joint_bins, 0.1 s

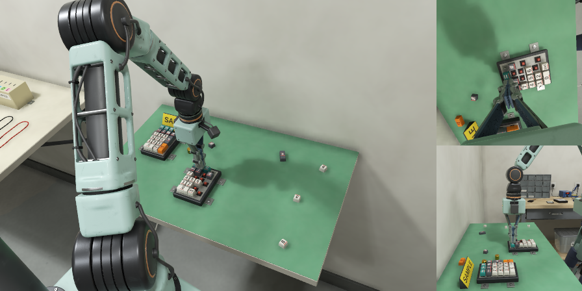R joints -38 40 -16 107 19 35 92, 463 202 53, 1 1 -100, -99 -13 -1, 0. Torso joints 429. Base. Camera -105 -338 847, 57 46 -69, 55 -83 -10

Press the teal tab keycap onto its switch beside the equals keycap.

126 126 125 125 127 133 132 43 128 128 128 128
